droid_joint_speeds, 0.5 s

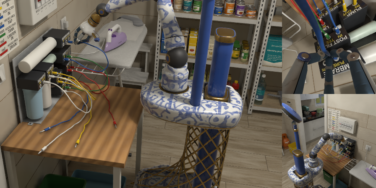R joints 57 29 50 100 153 -25 153, 640 -143 309, 61 0 -79, 68 52 52, 3, tips 0 -9 144, 9 6 144, -9 5 144. Torso joints 583. Base. Camera -39 1747 1075, 14 -87 -48, -98 -18 4

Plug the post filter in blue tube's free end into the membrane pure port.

[-0.15, 0.10, -0.08, -0.18, -0.05, -0.08, 0.03, 0.89, 0.000, 0.000, 0.000, 0.000, 0.000, 0.000, 0.000, 0.000, 0.000, 0.000, -0.001, 0.000, -0.001]
